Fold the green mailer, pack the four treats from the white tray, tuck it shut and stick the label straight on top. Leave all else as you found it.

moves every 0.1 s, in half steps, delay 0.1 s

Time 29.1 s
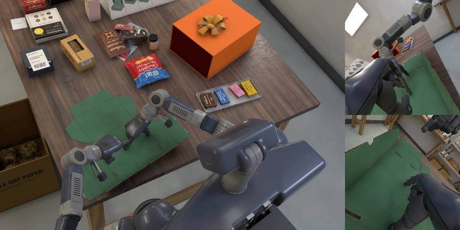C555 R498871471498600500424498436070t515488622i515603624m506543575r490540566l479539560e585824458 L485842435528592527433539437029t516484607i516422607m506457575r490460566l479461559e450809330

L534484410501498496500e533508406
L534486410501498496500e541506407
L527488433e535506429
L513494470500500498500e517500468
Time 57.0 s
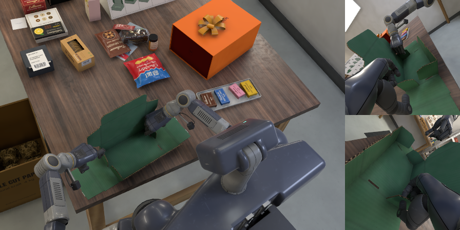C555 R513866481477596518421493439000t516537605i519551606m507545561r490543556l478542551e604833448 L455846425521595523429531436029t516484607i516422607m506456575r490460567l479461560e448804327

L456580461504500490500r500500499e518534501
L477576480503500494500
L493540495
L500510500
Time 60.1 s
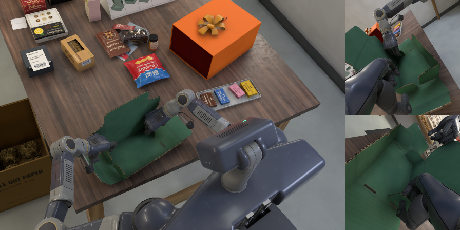C555 R513866482479596520420495440000t517536605i519551607m507545562r490543556l478542551e605833449 L464844434513599510424516437028t515482606i516422607m506456574r490460566l479461560e444797337

L429508434512500486500t500502501e514520452
L431516437513502484500e516522462
L433518437513502484500e514524474
L439518440510502485500e511518483
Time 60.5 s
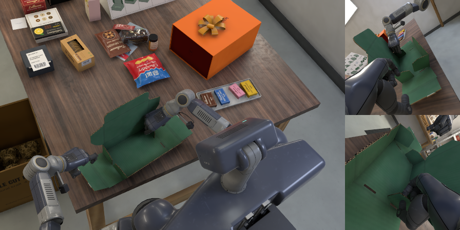C555 R513866482479596520420495440000t517536605i519551607m507545562r490543556l478542551e605833449 L449846420524595520427531439029t515484607i516422607m506456574r490460566l479461560e447802327

L461512462507502491500t501500500
hold
L500500500
hold
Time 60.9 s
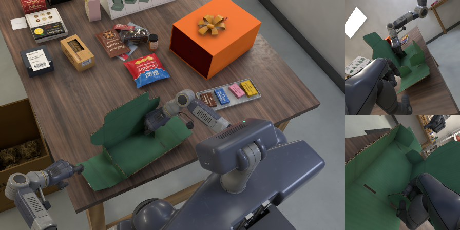C555 R513866482479596520420495440000t517536605i519551607m507545562r490543556l478542551e605833449 L442847413529592524428538442030t516484607i516422607m506456574r490460566l479461560e448803326

hold
hold
L500500498
hold
hold
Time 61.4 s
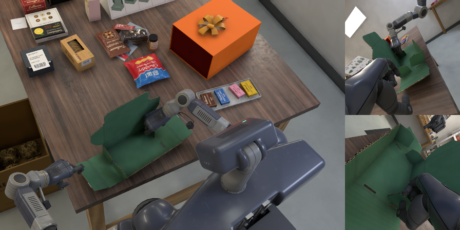C555 R513866482479596520420495440000t517536605i519551607m507545562r490543556l478542551e605833449 L442847413529593524428538442030t516484607i516422607m506456574r490460566l479461560e448803326

hold
Lt500501501i500499502m500500501
Lt501505508i500494511m499499512
Lt501514515i502483516m499486535
Lt498522514i505477513m499463546
Lt499522508i507482506m501443536
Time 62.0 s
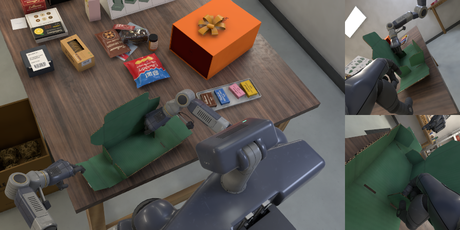C555 R513866482479596520420495440000t517536605i519551607m507545562r490543556l478542551e605833449 L442847413529593524428538442059t517498622i518403624m505443610r490460566l479461560e448803326

Li503491501m501457516
Lt500505500i503497500m501473502
Lt499502499m501489499
Li502500500
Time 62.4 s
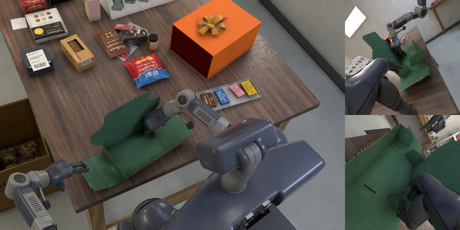C555 R513866482479596520420495440000t517536605i519551607m507545562r490543556l478542551e605833449 L442847413529593524428538442096t516511623i523394624m506396625r490460566l479461560e448803326

Lt499496501i501504501m500502500
R501522492 Lt500487501i500513501m500512500
R505522495 Lt500483501i500514501m500512500
R507524495 Li500511500m500512500
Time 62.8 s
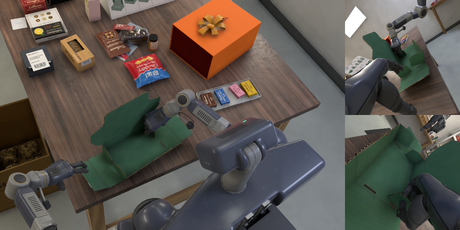C555 R513866482479596520420495440000t517536605i519551607m507545562r490543556l478542551e605833449 L442847413529593524428538442079t515499624i523406626m506405625r490460566l479461560e448803326

R509524497 Lt500488500i500511500m500512500
R509524497 L499520496500498500500t500486500i500511500m500512500
R510524500 L498546490500498498500t500485500i500511500m500512500
R510524500498498498500 L496560487503498496500t500490500i500512500m500512500
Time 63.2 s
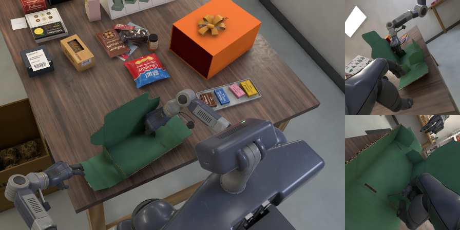C555 R514866483479596520420495440000t517537605i519551607m507545561r490543556l478542551e605833449 L441852412530592524429538441049t515483624i523420626m506419625r490460566l479461560e449805326

L496562487503496496500t500496499i500503499m500503499e513524506
L501564494t500503500i500502500m500501500e511522510
L510562504t500497499i500504499m500503499e510522516
L527536518502500498500t502480495i499513498m500512497r500500498l500500498e508520513
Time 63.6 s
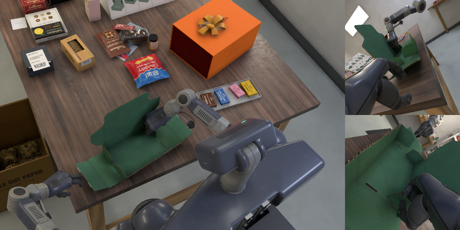C555 R514866483479596520420495440000t517537605i519551607m507545561r490543556l478542551e605832449 L441865410531591526431540440041t515480624i523425625m506424625r490460566l479461560e451810327

L543500533505500495500t500498500i500502500m500503500r500500501l499500500
L550472540505500495500r500500501l500500501
L549456538505500495500l500500501
L547450536505500495500m500497501
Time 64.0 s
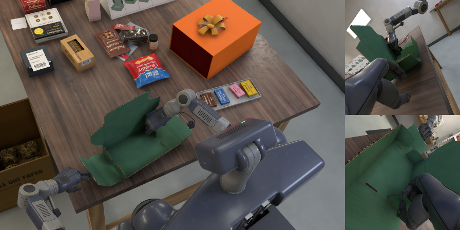C555 R514866483479596520420495440000t517537605i519551607m507545561r490543556l478542551e605832449 L451862418535589529433545442034t515477624i523428625m506429625r490460566l479461560e453814328

L545450535505500495500m500498501e498496500
L547454538507500493500e497498504
L548462540510500489500e505510509
L552480541515500482500e516528517
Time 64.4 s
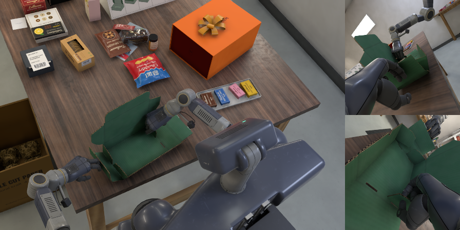C555 R514866483479596520420495440000t517537605i519551607m507545561r490543556l478542551e605832449 L461853426540585534435552444035t515478624i523428625m506428625r490460566l478461560e454814329

L554498543520500477500e527542524
L556512545522500477500e532546531
L558520545520500479500e531542533
L545516535515500482500
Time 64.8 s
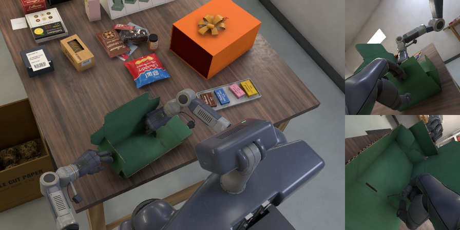C555 R514866483479596520420495440000t517537605i519551607m507545561r490543556l478542551e605832449 L473853435553571545446570454036t515478624i523428625m506427626r490460566l478461560e460823335

L527506520513500484500m500501500
L513502508510500489500
hold
L504502503500500500500i501500501m500498501
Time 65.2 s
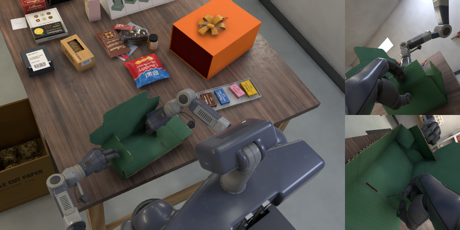C555 R514866483479596520420495440000t517537605i519551607m507545561r490543556l478542551e605833449 L476853438559563550452578459034t515478624i523428625m506430625r490460566l478461560e463826338

hold
Lm500497501
L508504503500500498500i500499500
L513506508503500496500m500499500
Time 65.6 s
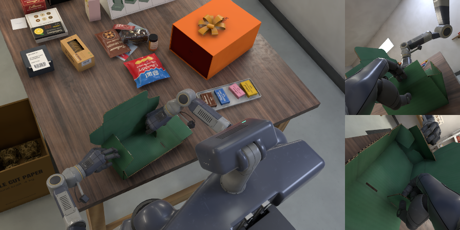C555 R514866483479596520420495440000t516537605i519551607m507545561r490543556l478542551e605833449 L476853438560562551453579459035t515478624i524429626m506427626r490460566l478461560e463827338

L517508511495500507500i500498500m500501500
L515510510482500522500i500497500
L513510508473500532500e467464489
L511510508467500539500i500500499
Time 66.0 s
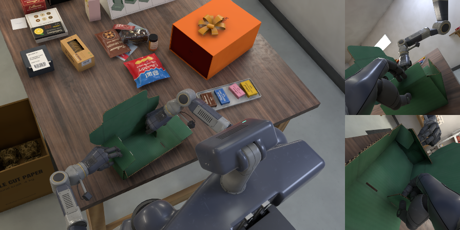C555 R514866483479596520420495440000t516537605i519551607m507545561r490543556l478542551e605832449 L478854440552573545445568452036t515478624i524427625m506428625r490460566l478461560e460824337

L511512508465500541500i500501500
L511514508466500539500
L507516505475500529500
R503524496498498498500 L506522503
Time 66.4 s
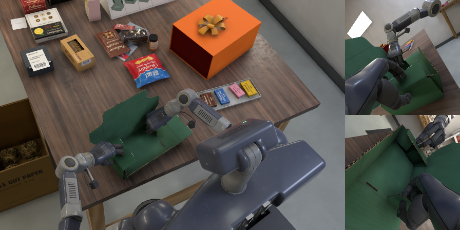C555 R514866483479596520420495440000t516537605i519551607m506545561r490543556l478542551e605832449 L479854440532590528432543441036t515478624i524427625m506428624r490460566l478461560e452813338

Lm500500502
hold
hold
Lm500499503
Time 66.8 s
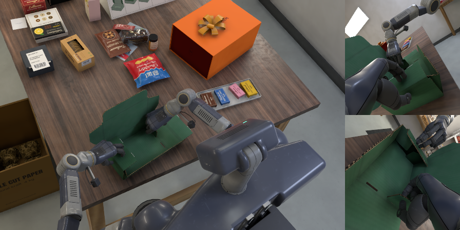C555 R514866483479596520420496440000t516537605i519551607m506545561r490543556l478542551e605832449 L479854440532591528432542441035t515478624i524428625m506428624r490460566l478461560e452813338

Li500501501
hold
hold
hold
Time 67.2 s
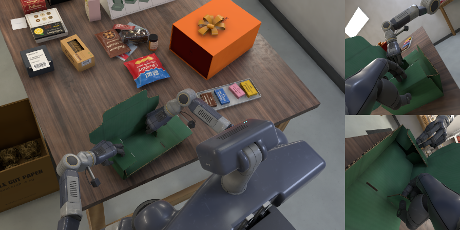C555 R514866483479596520420496440000t516537605i519551607m506545561r490543556l478542551e605832449 L479854440532590528432543441035t515478624i524428626m506428625r490460566l478461560e452813338

Lt497519500
Lt496523501
Lt496527499
Lt496523496
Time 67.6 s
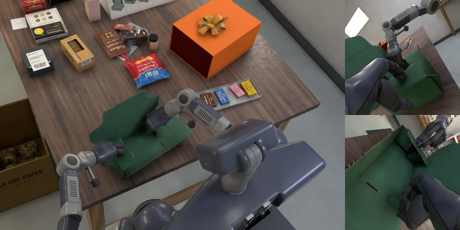C555 R514866483479596520420496440000t516537605i519551607m506545561r490543556l478542551e605832449 L479854440532590528432543441058t511501625i524428626m506429625r490460566l478461560e452813338

Lt497521494
Lt498516494
Lt499509496
hold
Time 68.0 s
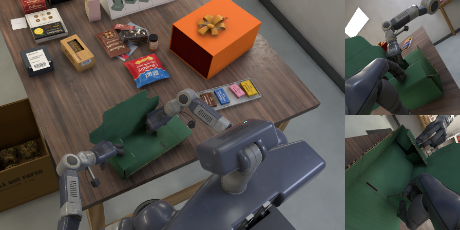C555 R514866483479596520420496440000t516537605i519551607m506545561r490543556l478542551e605832449 L479854440532590528432543441078t508521619i524428626m506429625r490460566l478461560e452813338

hold
R503526496 L506516499484486514500e481470491
R503528496 L509506495475470520500
L509506493477462519500
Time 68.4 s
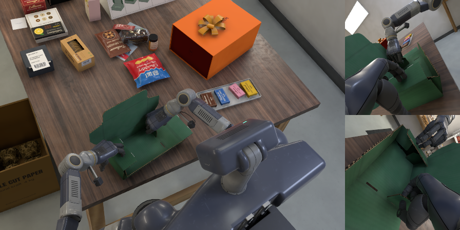C555 R514866483479596520420495440000t516537605i519551607m506545561r490543556l478542551e605832449 L479853440523594524436533431080t508523618i524429626m506427626r490460566l478461560e449808336

L509508493480462513500m500501502
L509508493482460509500i500498500m500502501
L507510493483460507500
L507510491483460507500i499500500m500501501
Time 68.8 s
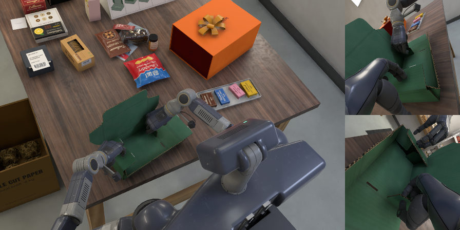C555 R515866483479596520420495440000t516537605i519551607m506545561r490543556l478542551e605832449 L481852439511598519458521412082t508523618i524428626m506426627r490460566l478461560e444796334

L509510491483460507500i500501500e492480513
L507510491483460507500i500501500e507526509
L506510491483458505500
L507512493487454504500
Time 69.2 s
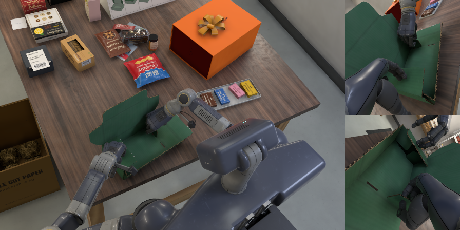C555 R515866483479596520420495440000t516536605i519551607m506545561r490543556l478542551e605832449 L483851437503599512481513403083t508523618i524429626m506423627r490460566l478461560e443794335

L507514493493450503500
L507514493496446501500
R501528494 L507512493496446501500
L509512495496446501500
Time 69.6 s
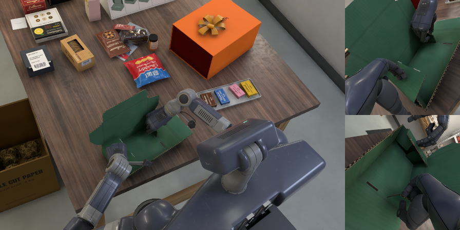C555 R515866483479596520420495440000t516536605i519551607m506545561r490543556l478542551e605832449 L485851436498599511522511403083t508523618i524429626m507423627r490460566l478461560e451812339

L509512495498448502500e532548539
L507514495505460505500m500504500e528536527
L505516495513470510500e527534510
L505516495514474512500e528534504
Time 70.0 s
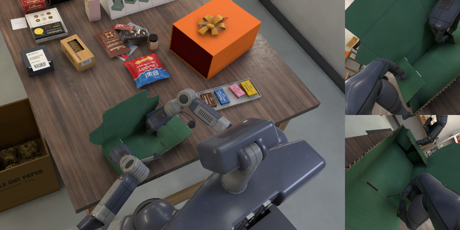C555 R515866483479596520420495440000t516536605i519551607m506545561r490543556l478542551e605832449 L487852436491598516550519415082t508523618i524429626m507423628r490460566l478461560e457821344

L505518497518476513500m499503500e528530502
L503520496525484520500e518520487
L501522496530494525500e510510477
L498518498520500517500m500501500
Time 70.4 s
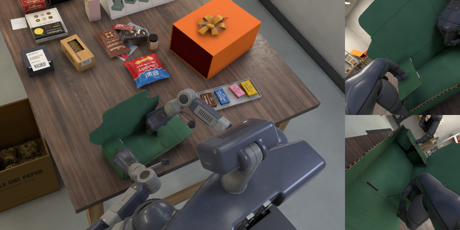C555 R515866483479596520420495440000t516536605i519551607m506545561r490543556l478542551e605832449 L488854436475591534554542427081t508523618i524429626m506425628r490460566l478461560e461825342

L496512499507500505500
Li500501500
hold
Lt500499501m500499501
Lt501490505
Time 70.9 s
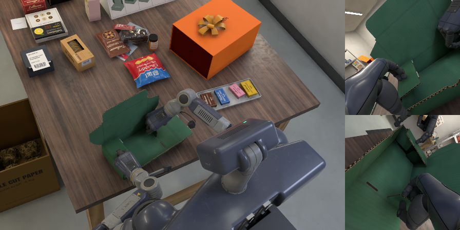C555 R515866483479596520420495440000t516536605i519551607m506545561r490543556l478542551e605832449 L488854436473589538553546429081t508523618i524429626m506425628r490460566l478461560e461825341

Lt503480506i499502500
Lt504478505
L496508501t504482502
Lt504481499
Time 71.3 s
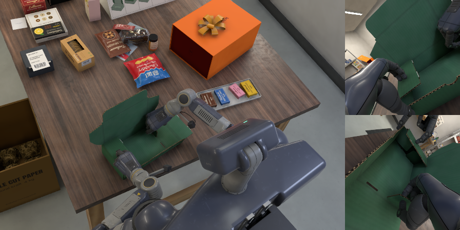C555 R515866483479596520420495440000t516536605i519551607m506545561r490543556l478542551e605832449 L488854436473589537553546429062t511504624i523429626m506425628r490460566l478461560e461825341

Lt505478497
Lt505476495
Lt504483497
Lt502493501i500504499m500504499
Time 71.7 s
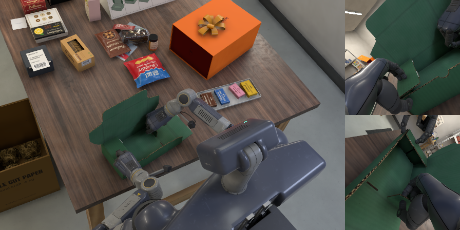C555 R514866483479596520420495440000t516536605i519551607m506545561r490543556l478542551e605832449 L488855436473589537553546429045t515485622i523428626m506421629r490460566l478461560e461825341

hold
hold
hold
L500510502491510494500
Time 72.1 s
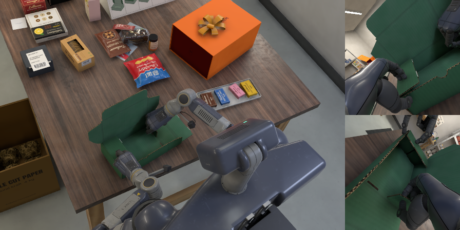C555 R515866483479596520420496440000t516536605i519551607m506545561r490543556l478542551e605832449 L488854436473589537553546429044t515485623i523429626m506423628r490460566l478461560e461825341

L502512502481522489500
L503516505476524486500t498515501
L503520509474520486500t497521500
L503522509472518485500t497521499
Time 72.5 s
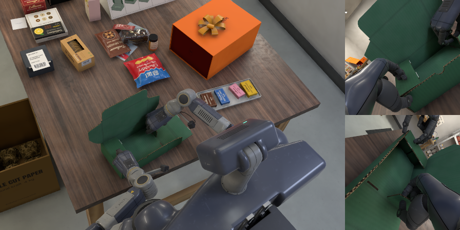C555 R514866483479596520420496440000t516536605i519551607m506545561r490543556l478542551e605832449 L489855436484594529546533417049t515491625i523432625m506421628r490460566l478461560e456819341

L501520508472516485500t499505499
R500502502500500500500 L498496500508496503500t501495500
Lt501492501
hold
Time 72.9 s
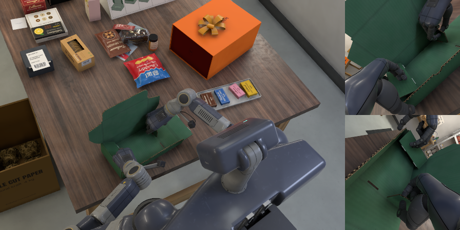C555 R514866484480596520420496440000t516537605i519550607m507545562r490543556l478542551e605832449 L489856437487596525543528414056t513499624i523432625m507424628r490460566l478461560e456819341

hold
Lt500497500
Lt500496500
L498506500492502497500t500496500
